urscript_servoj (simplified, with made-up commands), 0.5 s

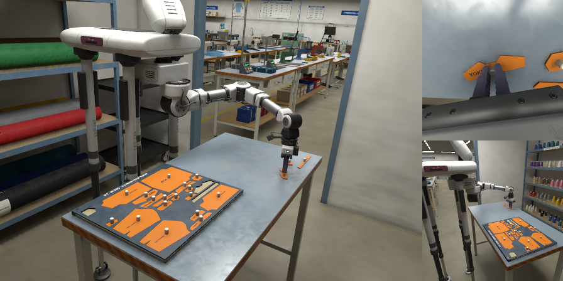R joints -67 96 97 100 85 81 -47, 735 153 20, 0 -1 -100, -26 97 -1, 11. Torso joints 598. Base. Camera 1100 -1130 622, -47 81 -35, 85 52 6
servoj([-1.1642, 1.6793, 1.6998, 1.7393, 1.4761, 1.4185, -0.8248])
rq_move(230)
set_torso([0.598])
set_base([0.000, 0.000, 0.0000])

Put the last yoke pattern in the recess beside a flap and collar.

servoj([-1.1719, 1.7502, 1.5997, 1.8415, 1.3970, 1.4934, -0.8925])
rq_move(255)
